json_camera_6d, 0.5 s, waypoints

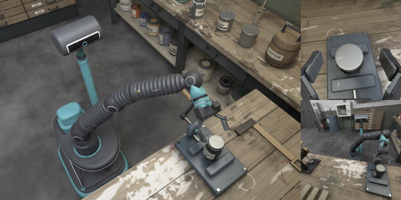R 252 139 906, 39 92 1, -88 37 -29, 96. Camera 990, 0 -62 -79
{"arm": {"position": [0.252, 0.139, 0.906], "rotation": [0.272, -0.102, -0.957, -0.880, 0.375, -0.290], "gripper": 0.096}}

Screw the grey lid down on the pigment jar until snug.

{"arm": {"position": [0.200, 0.070, 0.880], "rotation": [0.371, -0.147, -0.917, -0.769, 0.504, -0.392], "gripper": 0.096}}
